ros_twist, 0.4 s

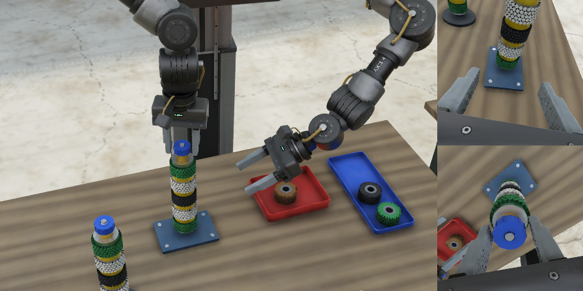R 528 -143 1032, 0 0 -100, -29 -96 0, 47. L 523 4 917, 2 -87 -49, -100 -2 0, 74. Camera 1532 -260 1890, -75 15 -64, 19 98 1

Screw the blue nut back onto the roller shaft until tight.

right_twist: {linear: {x: 0.000, y: 0.000, z: 0.001}, angular: {x: 0.00, y: 0.00, z: 0.02}}
right_gripper: {position: 0.000}
left_twist: {linear: {x: 0.000, y: 0.000, z: 0.000}, angular: {x: 0.00, y: 0.00, z: 0.00}}
left_gripper: {position: 0.074}
